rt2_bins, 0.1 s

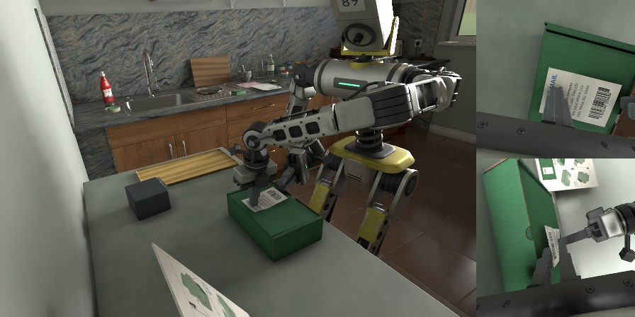R 385 -11 100, 95 25 -21, 22 -3 97, 12. L 498 -12 89, -1 -14 -99, -99 13 -1, 0. Base. Camera 924 536 549, -52 -74 -42, -80 59 -6

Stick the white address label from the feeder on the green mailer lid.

0 127 128 128 128 128 128 226 128 128 128 128 128 128 255 128 128 128
